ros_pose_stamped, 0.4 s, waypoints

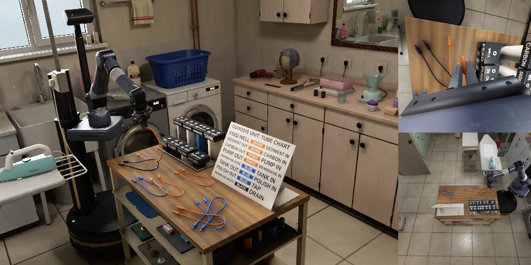R 455 -267 201, -4 33 -94, 40 87 29, 13. Base. Camera 1108 -2129 935, -17 91 -37, 99 16 -6
pose: {position: {x: 0.4548, y: -0.2673, z: 0.2010}, orientation: {x: -0.199, y: -0.965, z: -0.162, w: 0.052}}
gripper: {position: 0.0128}
base: {forward: 0.0000, left: 0.0000, turn_left: 0.000}

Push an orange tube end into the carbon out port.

pose: {position: {x: 0.4720, y: -0.3126, z: 0.2924}, orientation: {x: -0.071, y: -0.980, z: -0.147, w: -0.117}}
gripper: {position: 0.0003}
